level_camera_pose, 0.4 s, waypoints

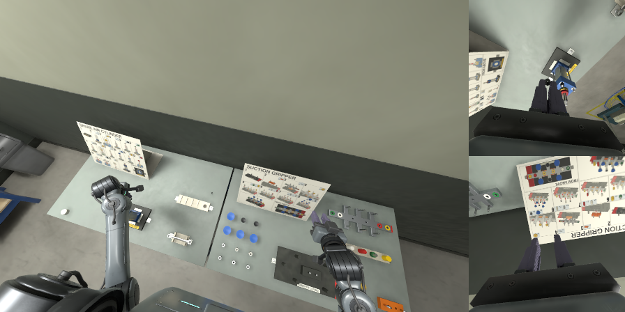R 342 677 57, 18 71 68, -97 0 25, 30. L -517 769 147, -23 97 -1, 4 0 -100, 9. Base. Head 15 64. Camera 991, 0 90 44, 100 0 0
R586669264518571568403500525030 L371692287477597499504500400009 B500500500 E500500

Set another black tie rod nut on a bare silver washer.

L352689278491599496542501409006
